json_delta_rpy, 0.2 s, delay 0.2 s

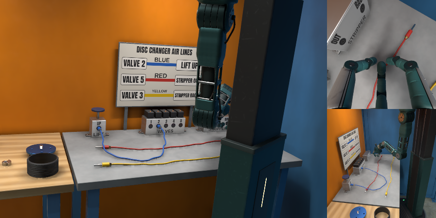R 234 -407 918, 1 -43 -90, -89 40 -20, 20, tips 0 -22 153, 19 11 152, 10 -6 134. Base. Camera -529 927 1356, 63 -74 -24, -74 -66 8

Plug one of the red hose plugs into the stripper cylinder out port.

{"arm": {"position": {"x": -23.1, "y": -28.4, "z": -1.0}, "rotation": {"roll": -0.3, "pitch": 0.1, "yaw": -8.1}, "grip": 0.13}}
